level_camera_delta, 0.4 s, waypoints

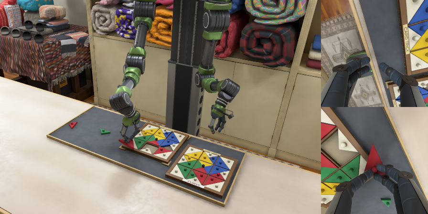R -133 823 1179, -12 99 -1, -84 -11 -54, 2, tips 0 -11 145, 12 13 147, -12 4 145. L 317 813 1263, 0 100 0, -75 0 -66, 20, tips 0 19 145, 12 -18 146, -12 -18 146. Base. Camera 1809, 1 48 88, 100 -3 0

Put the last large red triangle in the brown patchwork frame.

R614506517507566497498t500502499i500497499m500501500 L500500500500500500499t500500500i500500500m500501500 B500500500
